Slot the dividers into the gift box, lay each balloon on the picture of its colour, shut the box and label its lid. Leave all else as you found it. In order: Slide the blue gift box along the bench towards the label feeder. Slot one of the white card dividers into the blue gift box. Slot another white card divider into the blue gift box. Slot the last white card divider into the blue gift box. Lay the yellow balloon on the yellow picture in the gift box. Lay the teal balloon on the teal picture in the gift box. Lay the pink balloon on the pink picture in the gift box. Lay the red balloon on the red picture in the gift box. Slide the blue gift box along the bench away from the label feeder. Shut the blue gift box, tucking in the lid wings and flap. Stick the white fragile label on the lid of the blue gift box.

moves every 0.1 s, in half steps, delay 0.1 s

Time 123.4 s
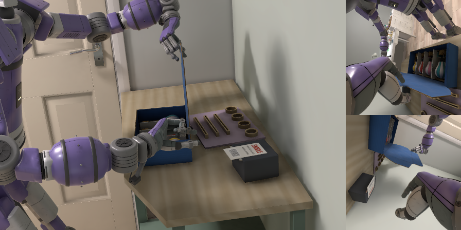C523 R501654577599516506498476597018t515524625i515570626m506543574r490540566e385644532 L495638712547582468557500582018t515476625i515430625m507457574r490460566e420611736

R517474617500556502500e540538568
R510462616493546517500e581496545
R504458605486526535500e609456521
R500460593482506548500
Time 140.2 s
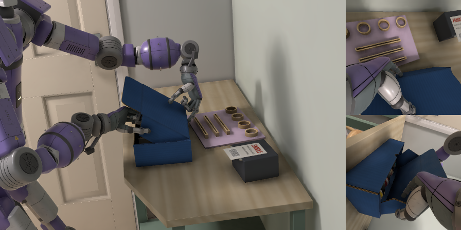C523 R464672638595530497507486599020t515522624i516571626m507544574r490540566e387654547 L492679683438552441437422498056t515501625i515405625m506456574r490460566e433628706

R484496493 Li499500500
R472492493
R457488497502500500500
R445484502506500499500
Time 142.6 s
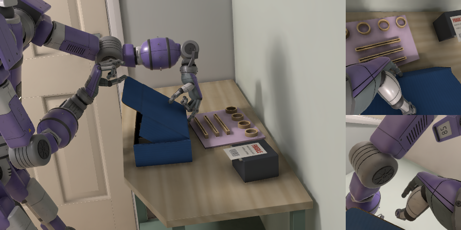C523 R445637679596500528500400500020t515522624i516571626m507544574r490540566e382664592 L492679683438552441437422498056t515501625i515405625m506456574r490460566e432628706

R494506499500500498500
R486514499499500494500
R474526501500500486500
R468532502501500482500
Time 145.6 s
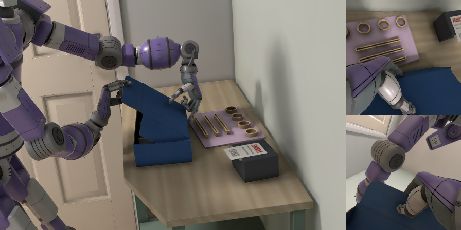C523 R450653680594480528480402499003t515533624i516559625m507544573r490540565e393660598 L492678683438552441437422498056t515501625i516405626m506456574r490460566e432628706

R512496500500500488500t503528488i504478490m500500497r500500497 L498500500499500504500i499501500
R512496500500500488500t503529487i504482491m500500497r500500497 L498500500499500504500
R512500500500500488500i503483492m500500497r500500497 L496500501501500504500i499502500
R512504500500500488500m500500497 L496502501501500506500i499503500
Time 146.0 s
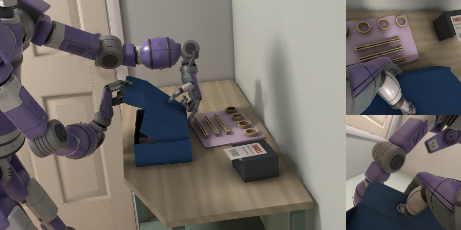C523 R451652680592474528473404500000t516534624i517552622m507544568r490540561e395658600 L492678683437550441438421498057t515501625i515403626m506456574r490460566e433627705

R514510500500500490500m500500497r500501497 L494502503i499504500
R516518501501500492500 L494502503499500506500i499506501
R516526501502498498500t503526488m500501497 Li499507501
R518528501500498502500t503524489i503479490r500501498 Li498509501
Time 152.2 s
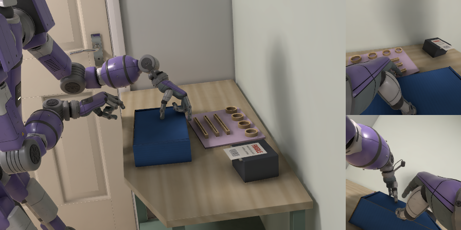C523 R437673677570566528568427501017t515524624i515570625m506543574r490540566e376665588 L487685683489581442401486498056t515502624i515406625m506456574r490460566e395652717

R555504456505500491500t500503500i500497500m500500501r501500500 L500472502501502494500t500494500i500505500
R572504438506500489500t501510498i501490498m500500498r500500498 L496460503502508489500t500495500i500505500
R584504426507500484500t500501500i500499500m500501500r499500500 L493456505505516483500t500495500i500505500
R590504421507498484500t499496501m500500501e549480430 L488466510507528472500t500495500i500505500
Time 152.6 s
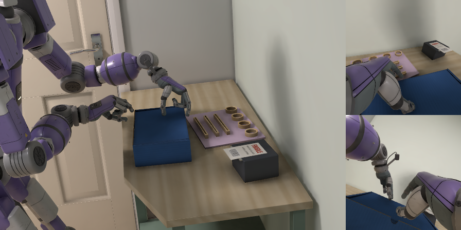C523 R448674669574561530564423499009t515530624i516565625m506543574r491540565e382664580 L487680683492582443401490500045t515495624i515414625m506456574r490460566e394651719

R591502419508498486500r500500501e549476430 L484476515509538462500t500495500i500505500
R591500417506498487500t500497501e543474435 L481486518511542457500t500496500i500505500
R589500415502500487500e536470441 L477490518514544453500t500496500i500505500
R587502416498500490500e535468447 L475492519514544451500t500496500i500505500
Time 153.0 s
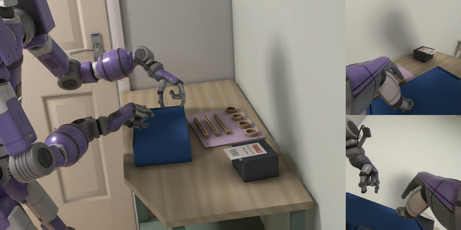C523 R467674652579551534555417496013t515527625i516567625m506543575r490540566e391660565 L485674686499587450404513524036t515489624i515420625m506456574r490460566e390650724

R586504414496500491500 L475490519516544451500t500496500i500505500
R586512414495500493500 L473492519516544451500t500496500i500505500
R585516416491502495500 L473492517516542451500t500496500i500505500
R585522416487504498500 L473494517513538457500t500496500i500505500
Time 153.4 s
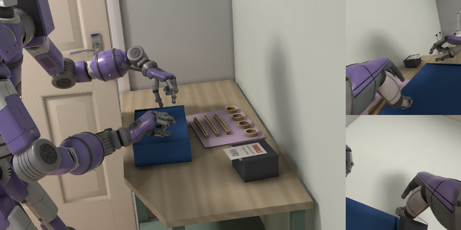C523 R484674634582546533550413498014t515526625i516567625m506543575r490540566e398653555 L480672690516589457426540554028t515484624i515426626m506456574r490460566e383649726

R583526416486506499500 L478494514510532466500t500496500i500505500
R581530419486506499500 L485496509508522476500t500496500i500505500
R580532423484508499500e539476501 L492500503504512487500t500496500i500505500
R574530436486506500500e539478511 L496500503501504494500t500496500i500505500
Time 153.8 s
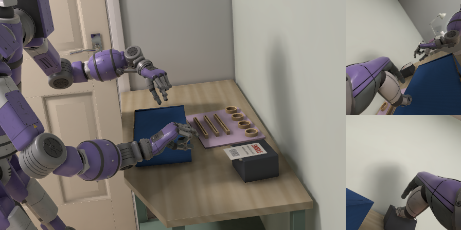C523 R504680614584548525548412506014t515526625i516567625m506543575r490540566e406647552 L476671693530586459453551572020t515479624i516433626m506456574r490460566e380650727

R565526454488506502500 Lt500496500i500506500
R548520473492504501500 L500500500t500496500i500506500
R530514489 Lt499496500i500506500
R516508497 Lt499495500i500505500
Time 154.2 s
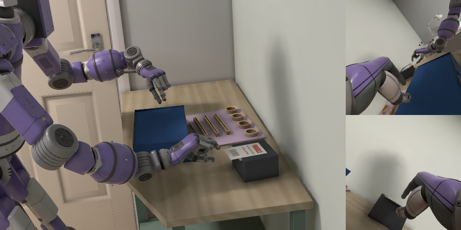C523 R515685606585550519549413510014t515526625i516567625m506543575r490540566e412645556 L476671693531585458455552572012t515475624i516439626m506456574r490460566e380650727

Lt500495500
Lt500495500
Lt500495500
Lt500495500
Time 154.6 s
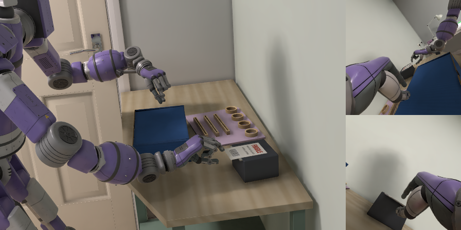C523 R517686605585550518549413510014t515526625i516567625m506543575r490540566e413645558 L476671693531585458455552572003t515468624i516444626m506456574r490460566e380650727

Lt500495500
Lt500498499i500504499
Lt500494498i501508497m500500498r500500498
Lt500499500i500499500m500500501r499500500
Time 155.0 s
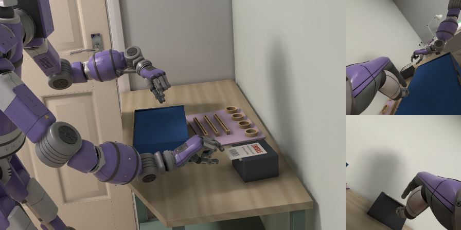C523 R517686605585550518549413510014t515526625i516567625m506543575r490540566e413645558 L476671693531585458455552572000t515463624i516445626m506456574r490460566e380650727

Lm500500501r500500501
Lr500500501
Li500499500
hold
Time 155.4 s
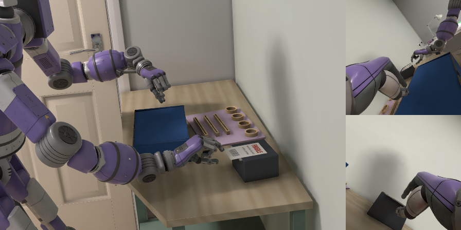C523 R517686605585550518549413510014t515526625i516567625m506543575r490540566e413645558 L476671693531585458455552572000t515462624i516444625m506456574r490460566e380650727

R504500501
R511500502
R519500505
R525500506
R530500507
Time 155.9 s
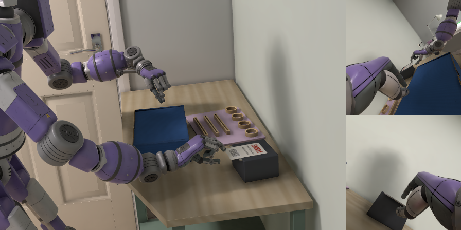C523 R519686606585550518549413510014t515526625i516567625m506543575r490540566e414644560 L476671693531585458455552572000t515462624i516444625m506456574r490460566e380650727

R527500505
R521500504
R513500504
hold
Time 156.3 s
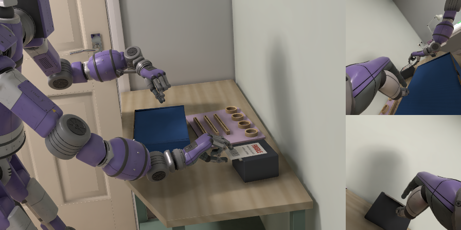C523 R525686607585550518549413510014t515526625i516567625m506543575r490540566e418643566 L476671693531585458454552572000t515462624i516444625m506456574r490460566e380650727

hold
hold
Rt500505500i499499501
Rt500507500i500497501
Ri500495500
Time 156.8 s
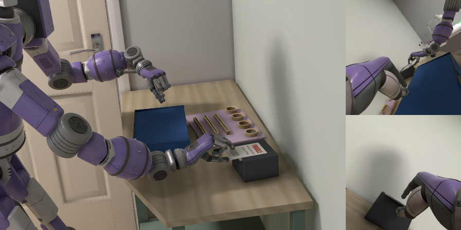C523 R525686607585550518549413510013t515528625i515567625m506543575r490540566e419643567 L476671693531585458454552572000t515462624i516444625m506456574r490460566e380650727

Rt500506500i501493500
Rt500505500i501493500
Rt500505500i501494500
Rt500506500i500493500
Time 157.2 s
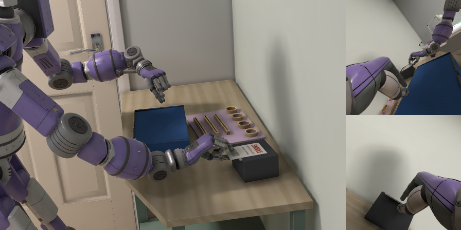C523 R525686607585550518549413510000t515536625i516559626m506543575r490540566e419643567 L476671693531585458454552572000t515462624i516444625m506456574r490460566e380650727

Rt500506500i500494500
Rt500503499i500495499
Rt501508497i502491497m500500498r500500499
Rt501513495i503486495m500500497r500500497
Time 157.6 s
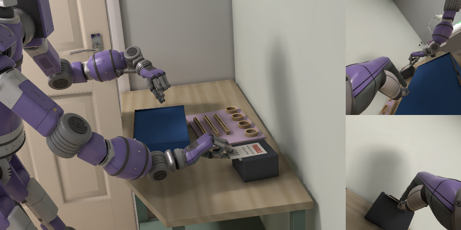C523 R525686607585550518549413510000t515540625i516555627m506543575r490540566e419643566 L476671693531585458455552572000t515462624i516444625m506456574r490460566e380650727

Rt501515494i503484493m500500497
Rm500500497r500500497
R500500500t501513495m500500497r500500497
R500496500t501511496m500500497
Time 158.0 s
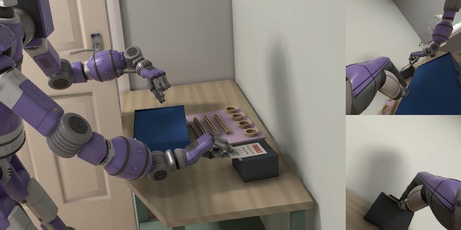C523 R525686607585550518549413510000t516542624i517555626m506543571r490540563e419643567 L476671693531585458454552572000t515462624i516444625m506456574r490460566e380650727

R498488500m500500497r500500497 L500500500
R496478501m500500497
R494466499m500500497r500501497
R491456497
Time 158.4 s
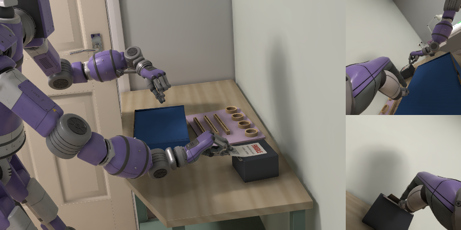C523 R525684607585550518549413510000t516543624i517553625m506544567r490540559e418642564 L476671693531585458454552572000t515462624i516444625m506456574r490460566e380650727

R489448496t501511496m500500497r500501498
R487444498
R483440497
R479436498m500501499r500502499
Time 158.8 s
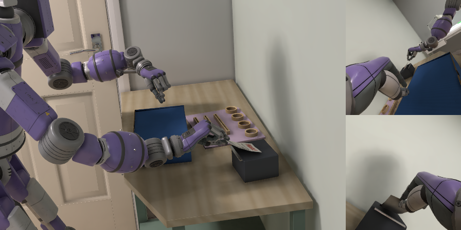C523 R523674607585550518549414510000t515543624i517553625m506544564r490541556e415641555 L476671693531585458455552572000t515462624i516444625m506456574r490460566e380650727

R472442503e485488460
R466446514500502498500e489490470
R459462534500504498500
R453478555502506498500
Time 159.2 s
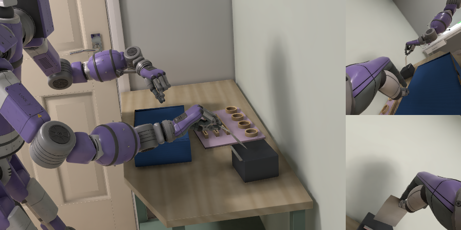C523 R518661607585550517549413510000t515543624i517553625m506545563r490543555e412639547 L476671693531585458455552572000t515462624i516444625m506456574r490460566e380650727

R448492576501506496500
R446500587501508496500
R445504591501508496500e494534558
R443502591502508498500e495532564
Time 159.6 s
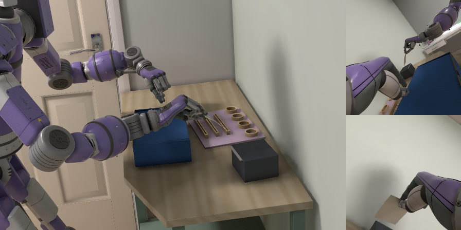C523 R507658621587548514547412507000t515543624i517553625m506545563r490543555e409645553 L476671693531585458454552572000t515462624i516444625m506456574r490460566e380650727

R442500587500508498500e491530565
R440498588500508500500e488530569
R436498588500506500500t503511496e486528571
R438498586500506502500e483524574
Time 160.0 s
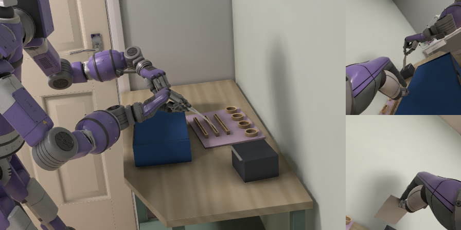C523 R495658640588547509547412504000t515543624i517553625m506545563r490543555e408651567 L476671693531585458454552572000t515462624i516444625m506456574r490460566e380650727

R438498584498506502500e481520575
R434496585498506502500e477518579
R437496578498506502500e477514575
R440498574501504504500e486504570
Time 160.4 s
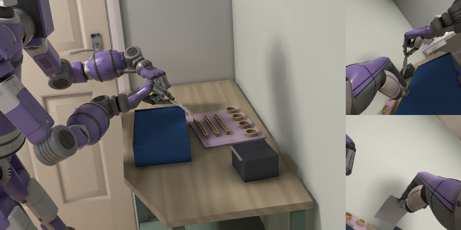C523 R482658658588548505548412503000t516543624i517553625m506545563r490543555e404656582 L476671693531585458454552572000t515462624i516444625m506456574r490460566e380650727

R450504562501504504500e502494557
R465510545e511490539
R480514526e512492522
R492514510e510492508
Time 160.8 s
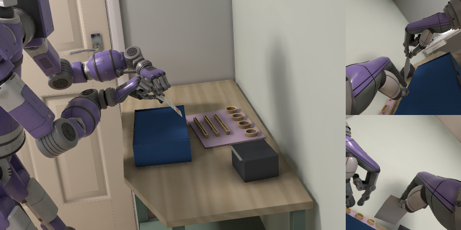C523 R471659671587550502550413501000t516543624i517553625m506545563r490543555e404655595 L476671693531585458454552572000t515462624i516444625m506456574r490460566e380650727

R498510500e506496501
hold
hold
hold
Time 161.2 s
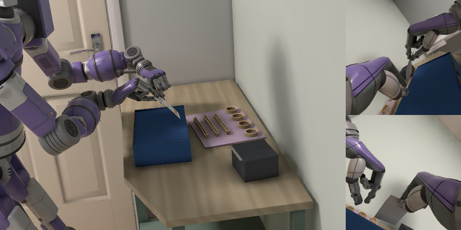C523 R471661672587550502550413501000t516543624i517553625m506545563r490543555e404655595 L476671693531585458454552572000t515462624i516444625m506456574r490460566e380650727

R500500500
hold
R500502500
R500508500
R496516501500496500500
R492522499500494500500
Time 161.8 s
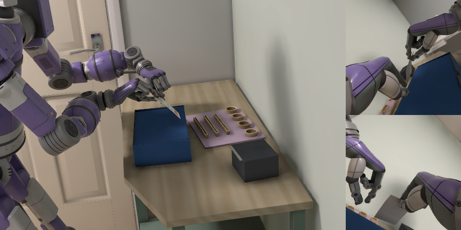C523 R471661672587550502550413501000t516543624i517553625m506545563r490543555e404655595 L476671693531585458455552572000t515462624i516444625m506456574r490460566e380650727

R487530498 L500500498
R482534499500496500500 L499502494
R478534500 L499504484
R475534498 L499506472
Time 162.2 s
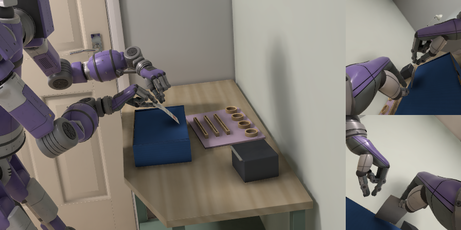C523 R468667672587550505550413503000t516543624i517553625m506545563r490543555e402656594 L476671693531585458455552572000t515462624i516444625m506456574r490460566e380650727

R477536498 L500508455500498500500
R479540498 L501512439
R484536499 L502518433
R488534500 L505522434
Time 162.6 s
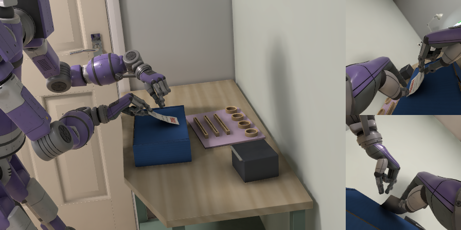C523 R463675671587550505550413503000t516543624i517553625m506545563r490543555e398658594 L475673682531586459454552572000t515462624i516444625m506456574r490460566e380653722

R492528499 L504528444
R494520499 L503534459
R496510501 L500532478
L498526490
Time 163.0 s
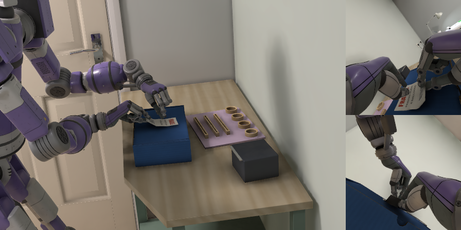C523 R461680671587550506550413503000t516543624i517553625m506545563r490543555e397659595 L476679673531586459454552572000t515462624i516444625m506456574r490460566e380656718

R500500500 L498520498
L496516501
L498514500
Lt500505502
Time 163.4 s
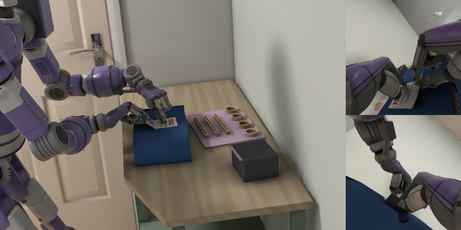C523 R461681671586550505550413503000t516543624i517553625m506545563r490543555e396659595 L476682672532585459454552572000t515458623i516444625m506456574r490460566e379657716

Lt501507503
Lt501509503
Lt501510503
Rt502505498i501493497 Lt500511503
Rt499500500i500499500 Lt500512503
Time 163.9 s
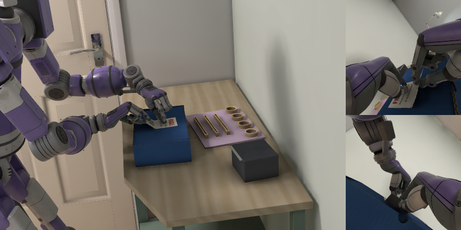C523 R461681671586550505550413503000t516543624i517553625m506545563r490543555e396659595 L476682672532585459454552572000t515457623i516444625m506456574r490460566e379657716

R500496500t500499500i500501500 Lt500513504
R500492500t500499500i500502500e510496498 L500512498t501514504
R502490500t501499500i500503500e509496496 Lt501515504
R502490500t500499499i499504500 L498514498t501516503
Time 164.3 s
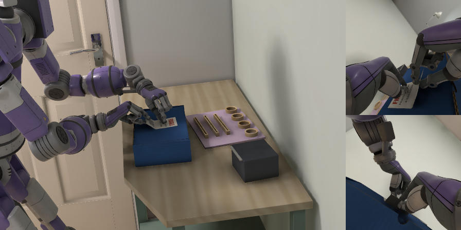C523 R461680671587550505550413503000t516538625i517554625m506545563r490543555e398658595 L476682672532585458454552572000t515458623i516444625m506456574r490460566e379657716

R498490500t500493499i499509500m500500503r500498504 L498516498
R492490499t500492499i499507500m500499504r500497506 Lt500517503
R484488499t499494498i499505500m500499508r500497507 L498516498502500502500t501518504
R474490501t499499498r500499506 Lt500520504
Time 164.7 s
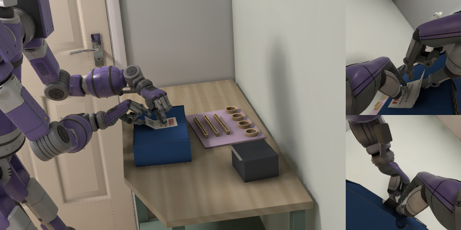C523 R461679671586550505550413503010t516528625i516562625m506544565r490541559e398658594 L476682672532585458454552572000t515457623i516444625m506456574r490460566e379657716

R462488501t498502498m500501504r500500504 Lt499520505
R454486502t499505498m500500502 Lt496521504
R454486502t499506498m500500502r500500501e470514493 Lt493522504
R462488503t500508498m500500502r500500501e467514496 Lt490523504
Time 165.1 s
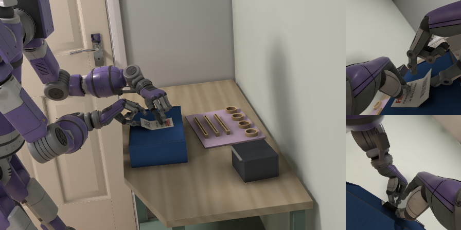C523 R457677670587550505549413503016t515523625i516564625m506544572r490540565e395660593 L476682671531585459454552572000t522458623i516444625m506456574r490460566e379657716

R472490503t500509498m500500502e475510496 L502516502t488524504
R492498499t500503501 Lt486524504
Lt486525504
Rt500499501 Lt484525504
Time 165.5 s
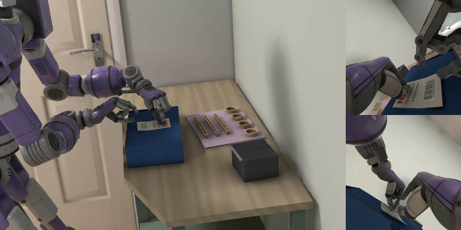C523 R451675671587550506550413503008t514531623i516564625m507543574r490540566e391662593 L475682671531585458454552572000t521458623i516444625m506456574r490460566e379657716

Lt484525503
Lt483526503
Lt483526502
R507502503 Lt482526502
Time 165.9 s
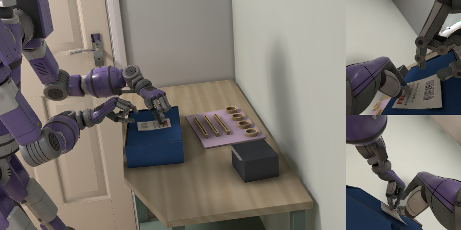C523 R451675671587550506550413503009t514530624i516564625m507543574r490540566e391662593 L475682671531585458454552572000t518458623i516444625m506456574r490460566e379657716

Lt483527502
hold
R504500501 Lt488527503
Lt489527503
R504500499 L505516505t490528503
R502496489 L505508503
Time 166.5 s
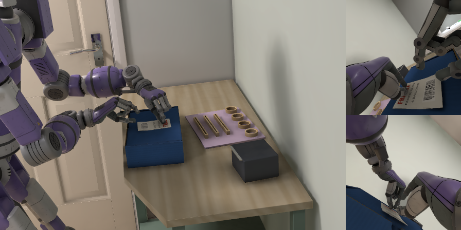C523 R451675671587550506550413503009t514530624i516564625m507543574r490540566e391661593 L475682671532585458454552572000t512459623i516444625m506456574r490460566e379657716

R502490477 L504494501t491528503
R503480457 L495478497t493527503
R502472441 L483468493t497521502
R508472430500498500500 L458474493t502511501
